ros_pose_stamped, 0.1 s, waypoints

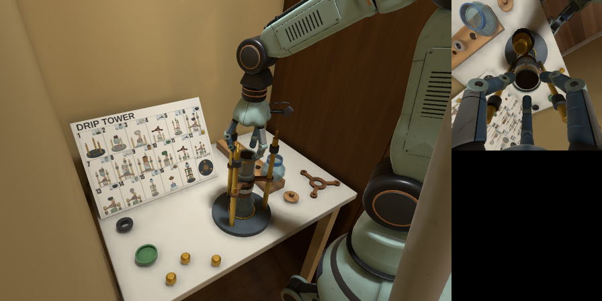R 317 10 253, 0 0 -100, -14 99 0, 48, tips 0 -30 146, 28 17 146, -28 17 146. Base. Camera 15 539 659, 48 -67 -56, -80 -60 4
pose: {position: {x: 0.3173, y: 0.0101, z: 0.2530}, orientation: {x: 0.071, y: -0.997, z: -0.001, w: 0.000}}
gripper: {position: 0.0476}
thumb: {thumb_x: 0.0000, thumb_y: -0.0298, thumb_z: 0.1463}
index: {index_x: 0.0281, index_y: 0.0167, index_z: 0.1464}
middle: {middle_x: -0.0282, middle_y: 0.0168, middle_z: 0.1458}
base: {forward: 0.0000, left: 0.0000, turn_left: 0.000}

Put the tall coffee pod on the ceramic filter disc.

pose: {position: {x: 0.3143, y: 0.0363, z: 0.2675}, orientation: {x: 0.071, y: -0.997, z: -0.001, w: -0.001}}
gripper: {position: 0.0774}
thumb: {thumb_x: 0.0000, thumb_y: -0.0463, thumb_z: 0.1464}
index: {index_x: 0.0410, index_y: 0.0239, index_z: 0.1465}
middle: {middle_x: -0.0405, middle_y: 0.0240, middle_z: 0.1463}
base: {forward: 0.0001, left: 0.0002, turn_left: 0.000}
